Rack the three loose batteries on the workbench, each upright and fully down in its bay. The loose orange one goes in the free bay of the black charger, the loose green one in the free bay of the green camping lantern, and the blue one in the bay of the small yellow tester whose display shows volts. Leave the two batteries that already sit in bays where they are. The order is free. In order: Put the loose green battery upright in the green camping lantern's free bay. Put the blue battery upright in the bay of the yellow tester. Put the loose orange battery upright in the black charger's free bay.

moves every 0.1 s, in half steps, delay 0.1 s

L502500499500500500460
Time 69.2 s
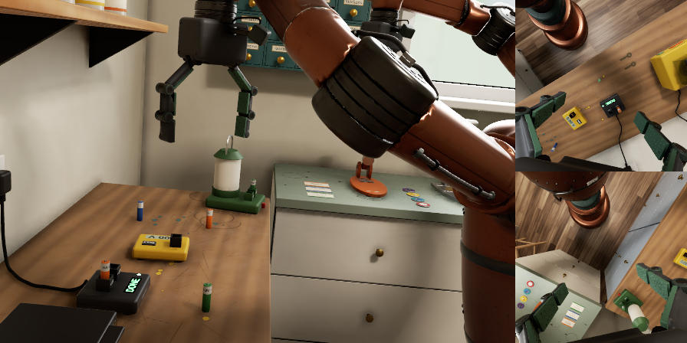C513 R566523569500600500428500431138e646473600 L478535461500600500428500431138e528508398

L503508501501500502460
R502500499 L504520500503502503460e501522487
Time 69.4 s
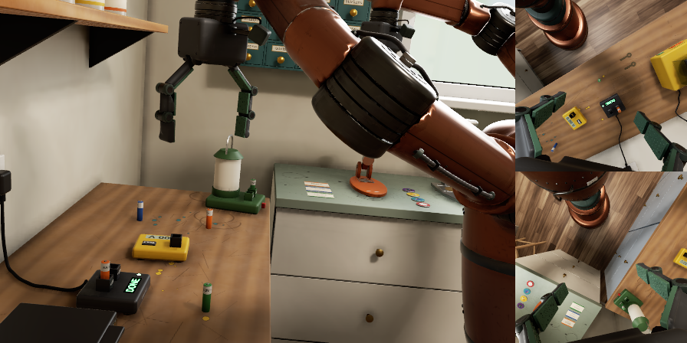C513 R566523569500600500428500431138e646473600 L479535461500600500428500431134e527509398

L504530500505504502460e500534483
L506534498505504502460e499540481
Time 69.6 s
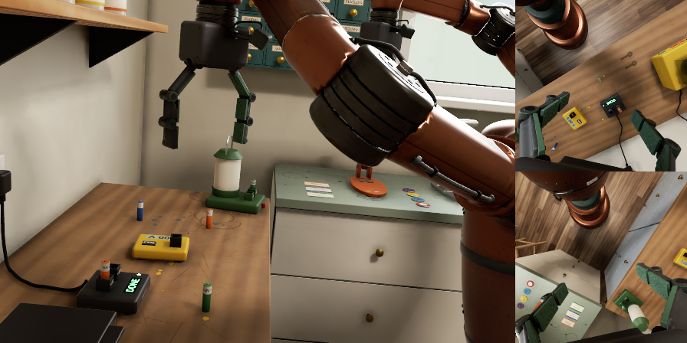C513 R566523569500600500428500431138e646473600 L479537461499600501427500431119e527512396

L509552497507506506460e498566473
L512578498510508509460e506588459
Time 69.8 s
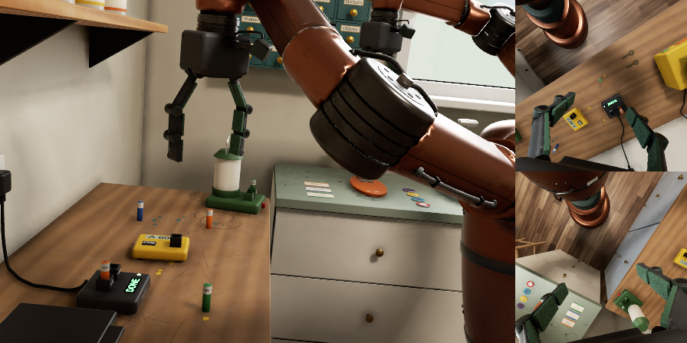C513 R566523569500600500428500431138e646473600 L479541461497600503426500433101e527517394

L518606496515512511460e523600442
L519618495518512513460e539596434
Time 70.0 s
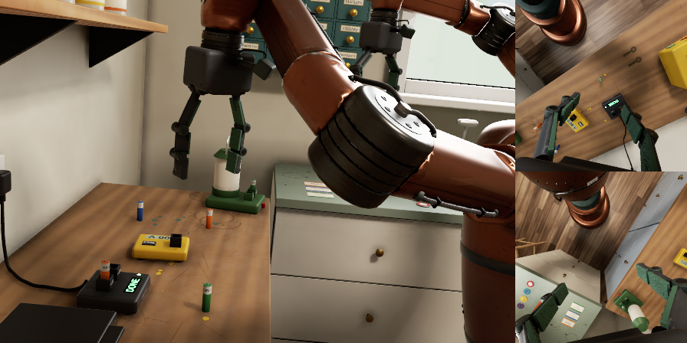C513 R566523569500600500428500431138e647473600 L481550461494600507424500435083e528526390

L521618492518512513460e553588431
L519616495516512513462e554590439
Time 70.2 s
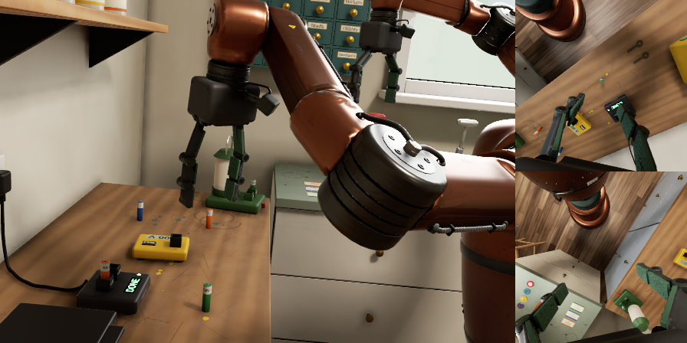C513 R566523569500600500428500431138e646473600 L482561460490599513421500438064e533534383

L516608496515512511500
L514596497514510510500
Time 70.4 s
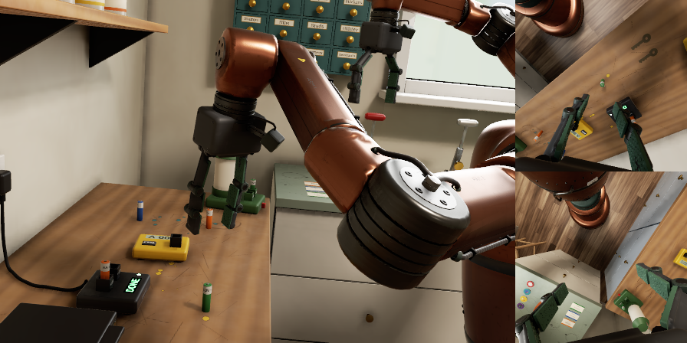C513 R566523569500600500428500431138e646473600 L484572460487597518419500441046e537542379

L510578498512508508500
L508562499
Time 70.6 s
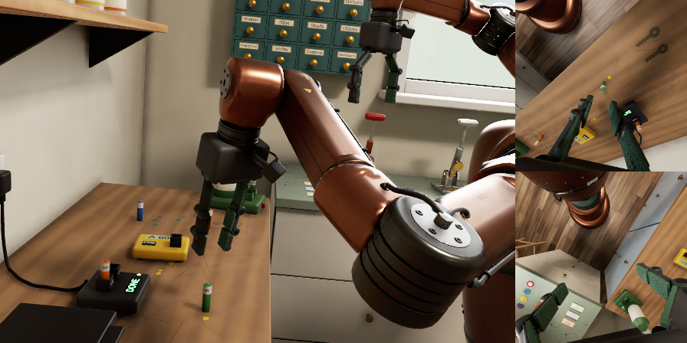C513 R566523569500600500428500431138e646473600 L485579460485596522418500443036e541549376

L504540500503504503500
hold
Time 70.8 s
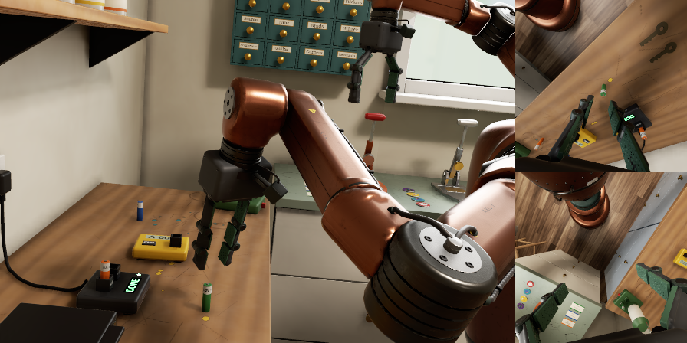C513 R566523569500600500428500431138e646473600 L485584460484596524417500444036e543552375

L502506499
hold
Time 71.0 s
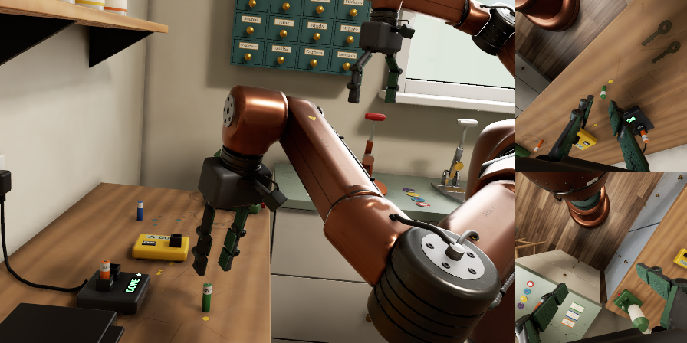C513 R566523569500600500428500431138e646473600 L485585460484596524417500445036e544553375

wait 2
L497526499
L494550496
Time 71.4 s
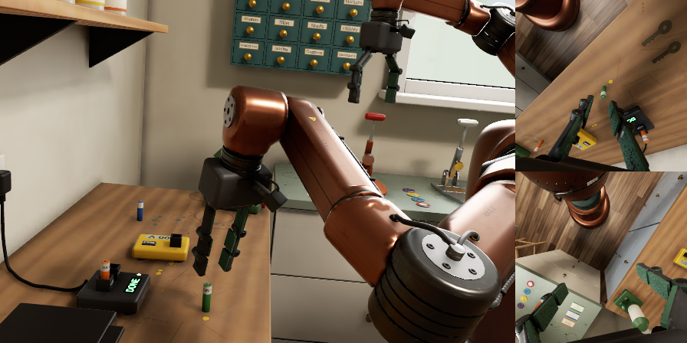C513 R566523569500600500428500431138e646473600 L485585460484596524417500445036e544553375

L496560495
L497546497501498502464
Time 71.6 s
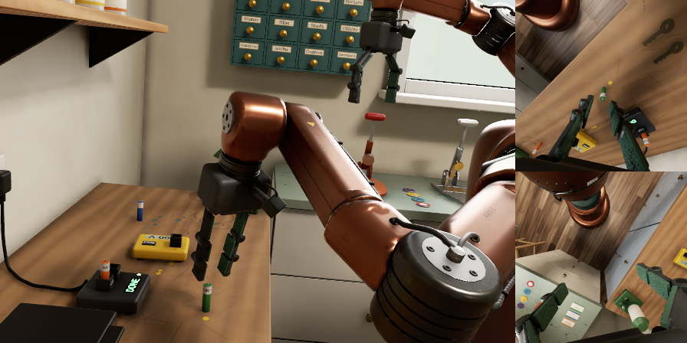C513 R566523569500600500428500431138e646473600 L485590459484596524417500445036e545555374

L500524500
L503512501
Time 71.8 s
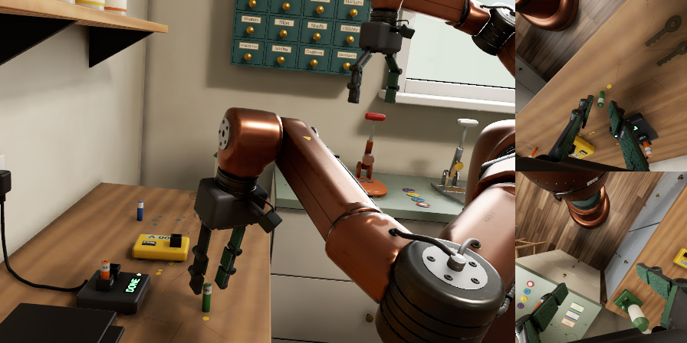C513 R566523569500600500428500431138e646473600 L484594459484596524417500444033e546556374

hold
hold
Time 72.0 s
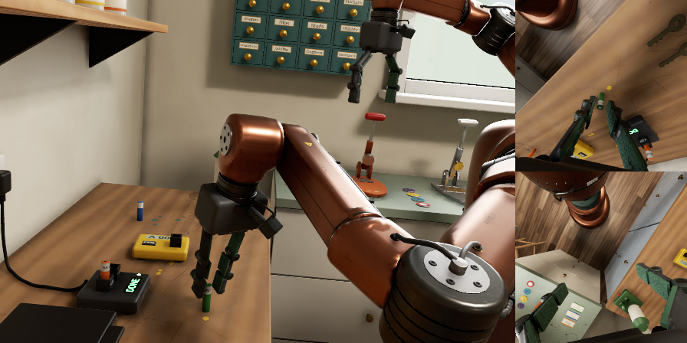C513 R566523569500600500428500431138e646473600 L484595459483596524417500444018e546557373

hold
hold
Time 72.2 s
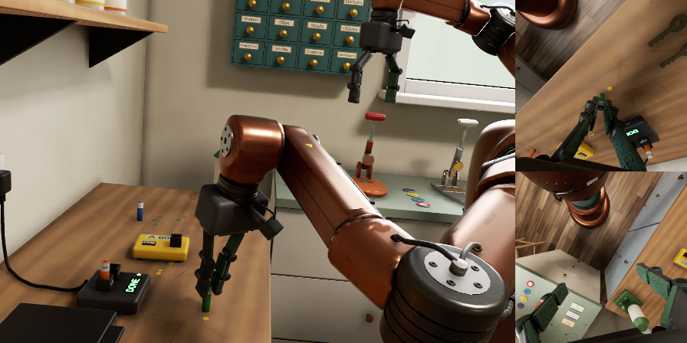C513 R566523569500600500428500431138e646473600 L485595459483596524417500444013e546557373

hold
L500498500e499508503
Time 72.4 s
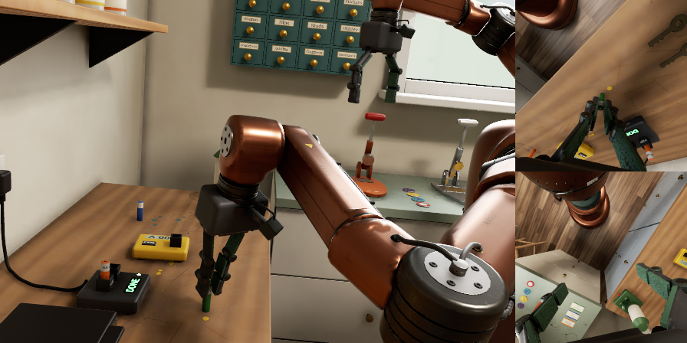C513 R566523569500600500428500431138e646473600 L485595459483596524417500444012e546557373

Le497532510
Le496552517
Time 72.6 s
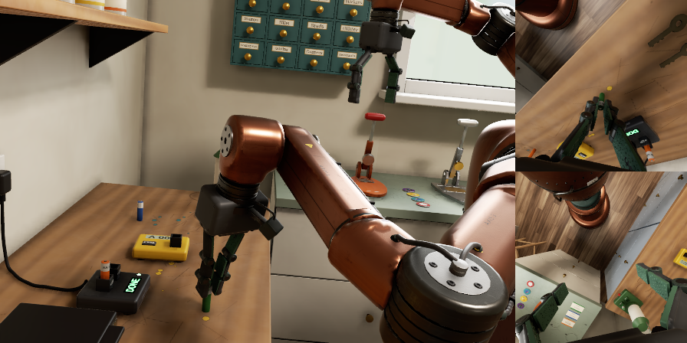C513 R566523569500600500428500431138e646473600 L484595459483596524417500444012e546559374

Le494566524
Le492568529
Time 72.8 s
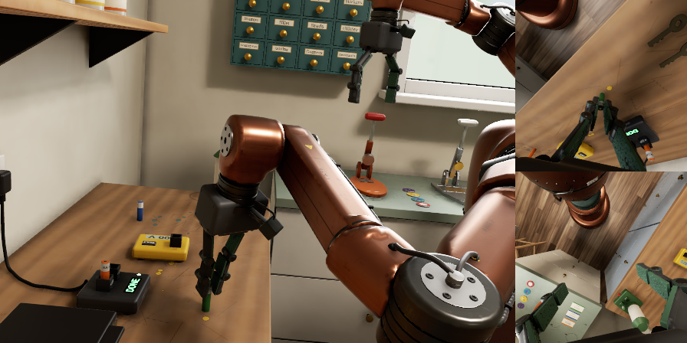C513 R566523569500600500428500431138e646473600 L484595459483596524417500444012e546564376

L500496500e492560529
L500476504e486508514
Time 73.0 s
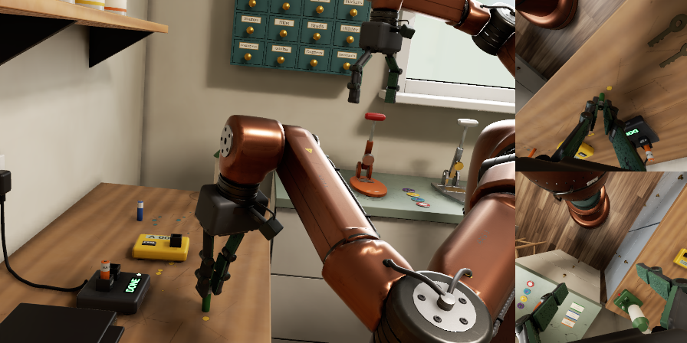C513 R566523569500600500428500431138e646473600 L484595459483595525417500444012e545570379

L501450515e477448500
L507440548e460416502
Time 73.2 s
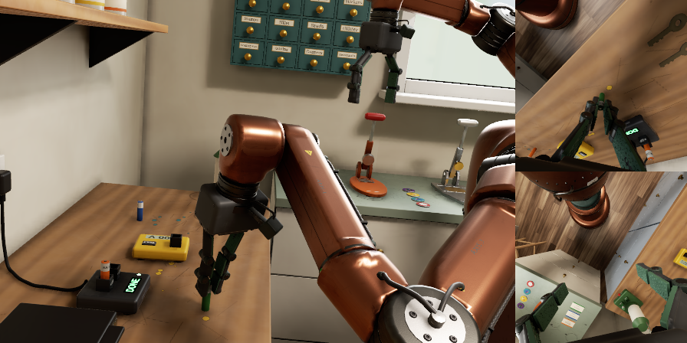C513 R566523569500600500428500431138e646473600 L484593460483596524417500444012e543568379

L511446586e441412524
L514464617e429416544
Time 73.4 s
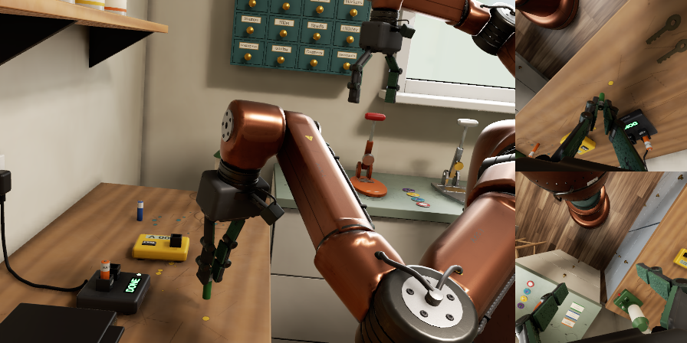C513 R566523569500600500428500431138e646473600 L485587464483596524417499444012e538559380

L513478627502502499500e429424554
L514486629e430424564
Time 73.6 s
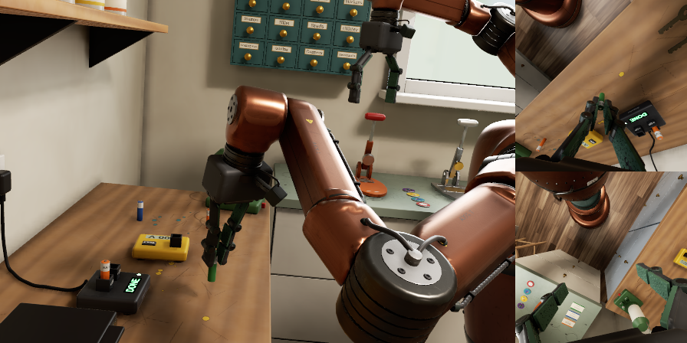C513 R566523569500600500428500431138e646473600 L486584475483596523417499444012e531551385

L514488629e436416569
L514490617e443416566
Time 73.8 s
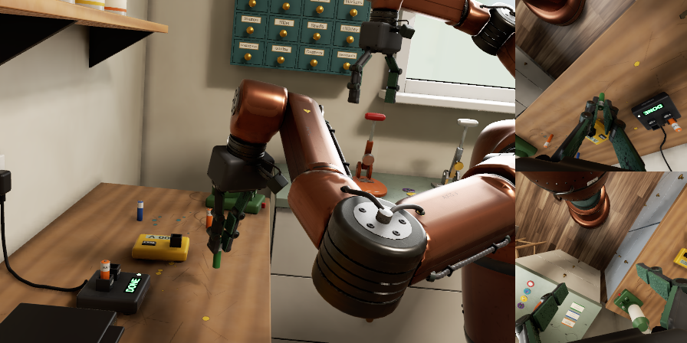C513 R566523569500600500428500431138e646473600 L487583486484596523417499444012e525543392

Re500500500 L511492603504500500500e452452565
L510492590e453504569
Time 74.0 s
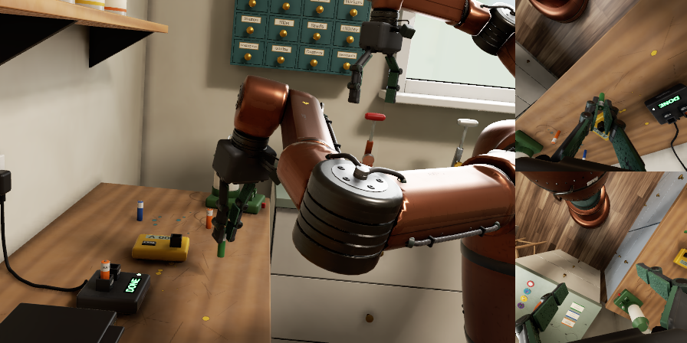C513 R566523569500600500428500431138e646473600 L488583496484596522417499444012e521536398

L510492596e446544584
L510494607
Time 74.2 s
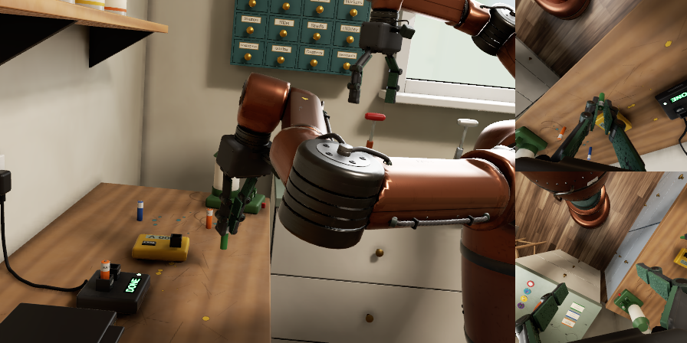C513 R566523569500600500428500431138e646473600 L489582504484596524417499444012e516539405

L512492619
L515490627
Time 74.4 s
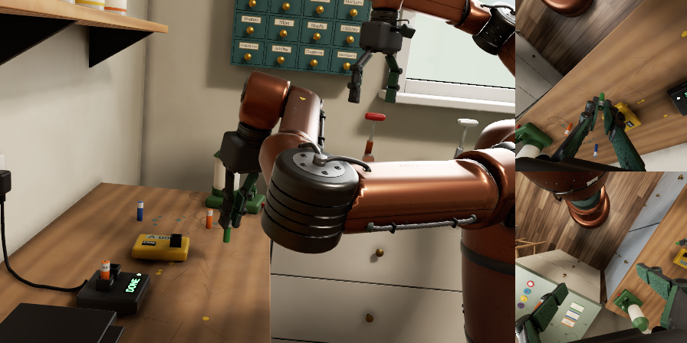C513 R566523569500600500428500431138e646473600 L490582514484596524417500444012e511545416

L516490629
L514490629
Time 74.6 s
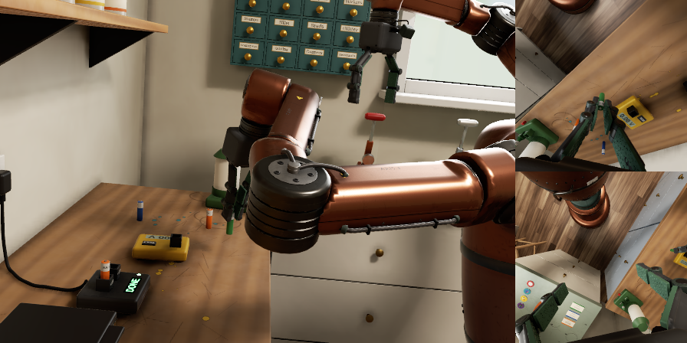C513 R566523569500600500428500431138e647473600 L491581525484596524417500444012e506549429

L514490629
L514490629e484500630
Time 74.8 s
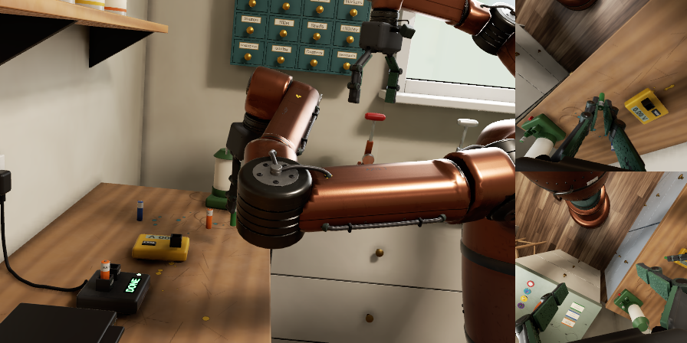C513 R566523569500600500428500431138e646473600 L492580537484596524417500444012e504551441

L514490629e490484623
L514490629e498482620
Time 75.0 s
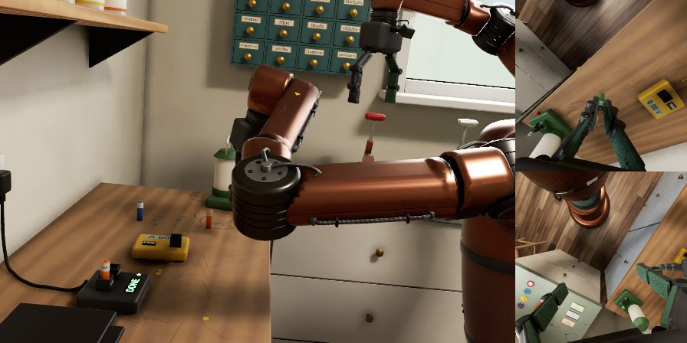C513 R566523569500600500428500431138e646473600 L494579549484596523417500444012e503550453

L514490629
L514490629
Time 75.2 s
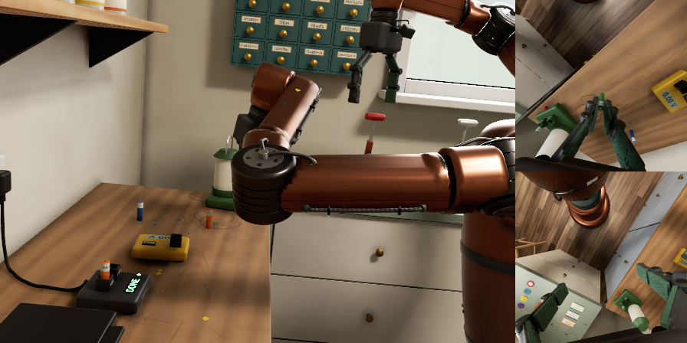C513 R566523569500600500428500431138e646473600 L495579560484596523417500445012e503549465

L514490629
L514490629
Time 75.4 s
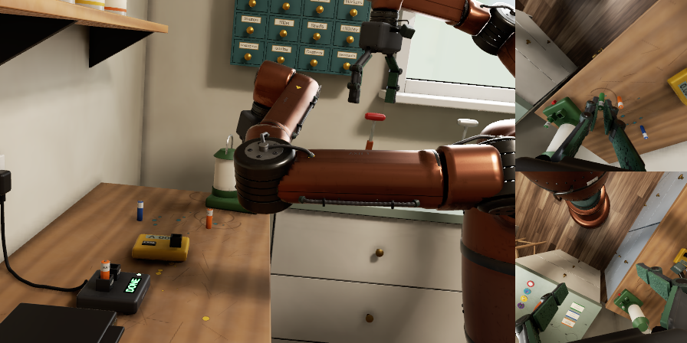C513 R566523569500600500428500431138e646473600 L496578572484596523417500445012e505548476

L513492627
L513492625
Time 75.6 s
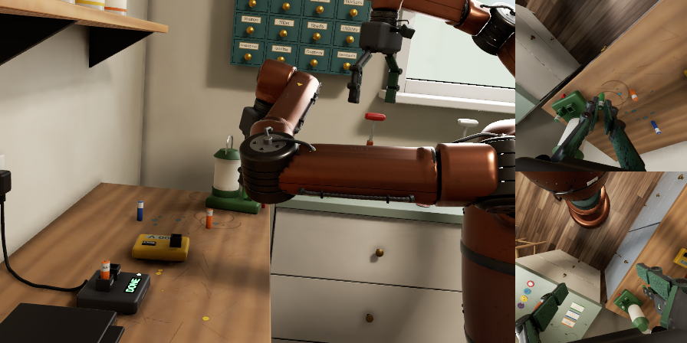C513 R566523569500600500428500431138e646473600 L498577584484596523417500445012e508547488

L511494615
L511496603
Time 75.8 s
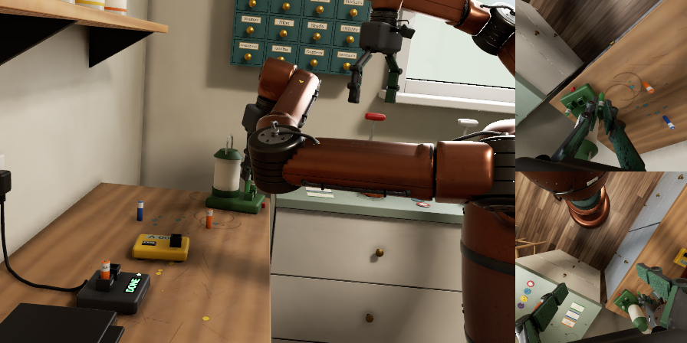C513 R566523569500600500428500431138e646473600 L499576595484596523417500445012e513544498

L506506579
L502514552
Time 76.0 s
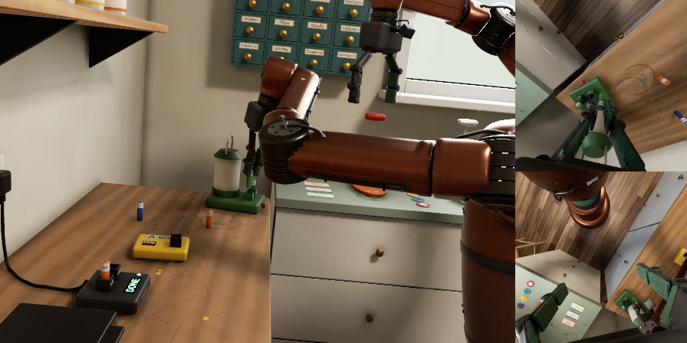C513 R566523569500600500428500431138e646473600 L500576604484596523417500445012e517542506

L500516528
L500510511
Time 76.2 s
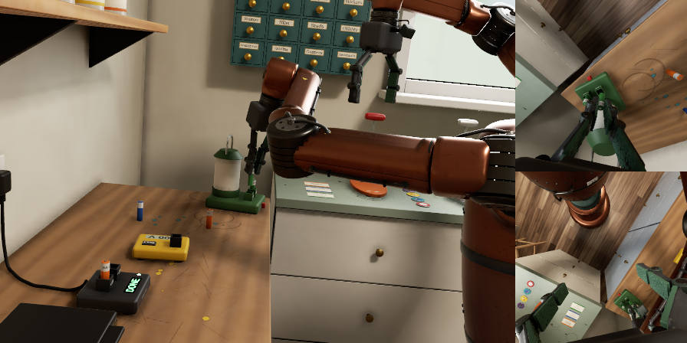C513 R566523569500600500428500431138e646473600 L500577608484596524417499444012e519543508

hold
hold
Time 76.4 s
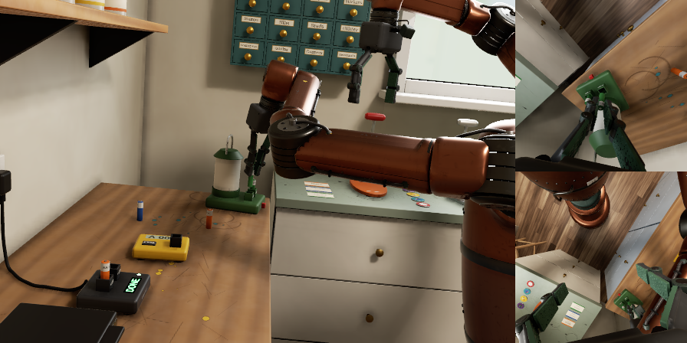C513 R566523569500600500428500431138e646473600 L500578609484596524417500445012e519543508

hold
hold
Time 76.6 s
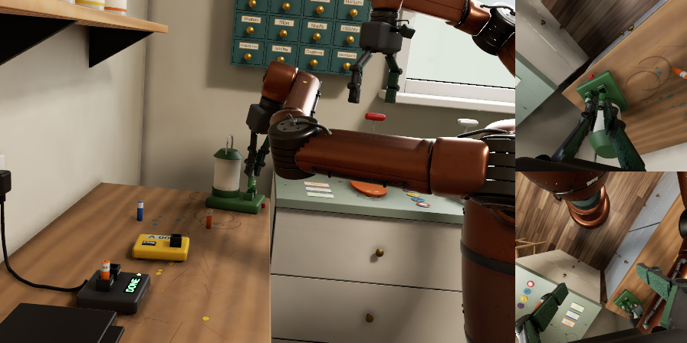C513 R566523569500600500428500431138e647473600 L500578609484596524417500445012e519543508

L499504498
L499508498
L499512498
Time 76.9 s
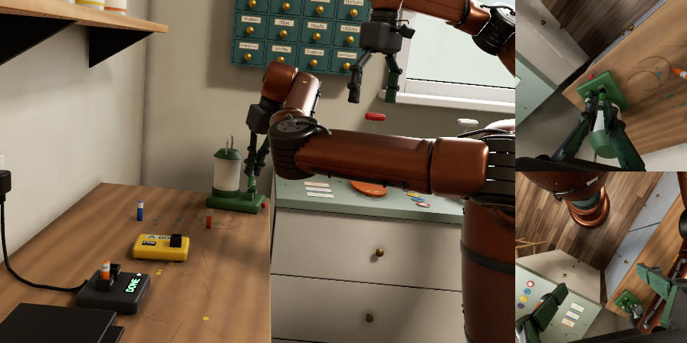C513 R566523569500600500428500431138e647473600 L500579609484596524417500445012e519544508

L500512500
L502512499
